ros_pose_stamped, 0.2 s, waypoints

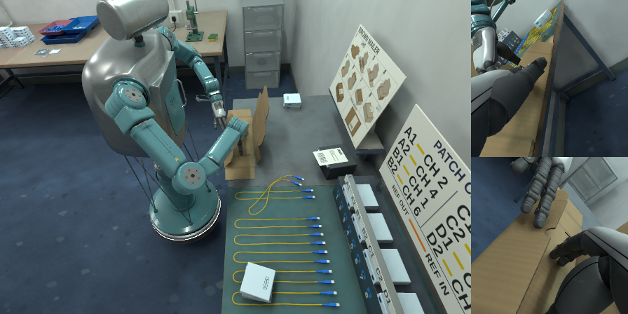R 411 -51 815, 8 2 -100, 4 100 2, 96, tips 15 -11 123, 21 106 124, 3 107 125. L 306 88 795, 9 -21 -97, -38 89 -23, 30, tips 56 -104 74, 27 -143 97, 5 -155 101. Base. Camera 456 -878 1621, -7 68 -73, 100 2 -7
right_pose: {position: {x: 0.4106, y: -0.0512, z: 0.8149}, orientation: {x: 0.020, y: 0.999, z: 0.010, w: 0.042}}
right_gripper: {position: 0.0960}
right_thumb: {thumb_x: 0.0153, thumb_y: -0.0114, thumb_z: 0.1227}
right_index: {index_x: 0.0213, index_y: 0.1056, index_z: 0.1238}
right_middle: {middle_x: 0.0033, middle_y: 0.1073, middle_z: 0.1253}
left_pose: {position: {x: 0.3057, y: 0.0876, z: 0.7946}, orientation: {x: -0.199, y: 0.973, z: -0.115, w: 0.025}}
left_gripper: {position: 0.0297}
left_thumb: {thumb_x: 0.0558, thumb_y: -0.1042, thumb_z: 0.0740}
left_index: {index_x: 0.0270, index_y: -0.1432, index_z: 0.0971}
left_middle: {middle_x: 0.0051, middle_y: -0.1545, middle_z: 0.1010}
base: {forward: 0.0000, left: 0.0000, turn_left: 0.000}

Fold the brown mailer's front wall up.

right_pose: {position: {x: 0.4083, y: -0.0509, z: 0.8073}, orientation: {x: 0.020, y: 0.999, z: 0.001, w: 0.036}}
right_thumb: {thumb_x: 0.0155, thumb_y: -0.0112, thumb_z: 0.1223}
right_index: {index_x: 0.0214, index_y: 0.1054, index_z: 0.1238}
right_middle: {middle_x: 0.0063, middle_y: 0.1083, middle_z: 0.1253}
left_pose: {position: {x: 0.2955, y: 0.0924, z: 0.7996}, orientation: {x: -0.207, y: 0.972, z: -0.110, w: 0.022}}
left_gripper: {position: 0.0306}
left_thumb: {thumb_x: 0.0550, thumb_y: -0.1040, thumb_z: 0.0742}
left_middle: {middle_x: -0.0029, middle_y: -0.1565, middle_z: 0.0950}
base: {forward: 0.0005, left: 0.0005, turn_left: 0.001}
